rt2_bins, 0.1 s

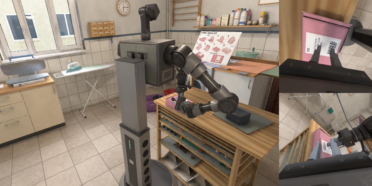R 282 -101 991, 59 78 -21, 42 -7 91, 30. L 410 -67 948, 0 0 -100, -98 19 0, 30. Base. Camera -793 -772 1609, 64 66 -40, 70 -71 -6

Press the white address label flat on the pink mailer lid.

0 128 128 128 128 128 128 185 127 128 125 128 128 128 185 128 128 128
